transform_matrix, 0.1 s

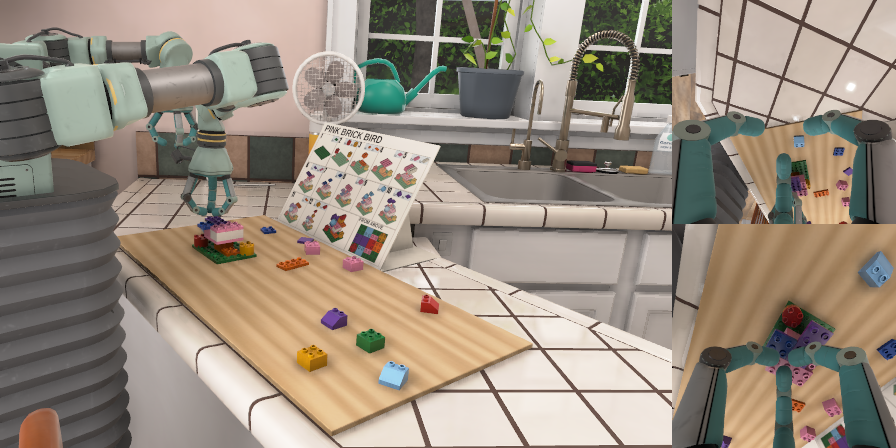R 471 65 96, -4 1 -100, 100 -9 -4, 12, tips 0 -14 133, 12 7 133, -12 7 133. L 549 370 194, 0 0 -100, 98 22 0, 47, tips 0 31 133, 27 -16 132, -27 -16 133. Base. Camera -137 -999 442, 65 70 -28, 74 -67 5
right matrix: 0.092 0.995 -0.039 0.471 0.996 -0.091 0.007 0.065 0.004 -0.040 -0.999 0.096; gripper: 0.012; thumb: 0.000 -0.014 0.133; index: 0.012 0.007 0.133; middle: -0.012 0.007 0.133
left matrix: -0.217 0.976 0.000 0.549 0.976 0.217 -0.003 0.370 -0.003 -0.001 -1.000 0.194; gripper: 0.047; thumb: 0.000 0.031 0.133; index: 0.027 -0.016 0.132; middle: -0.027 -0.016 0.133
base: 0.000 0.000 0.000

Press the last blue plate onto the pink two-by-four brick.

right matrix: 0.092 0.995 -0.041 0.470 0.996 -0.092 0.007 0.066 0.003 -0.042 -0.999 0.108; thumb: 0.000 -0.014 0.132
left index: 0.026 -0.015 0.133; middle: -0.027 -0.015 0.133
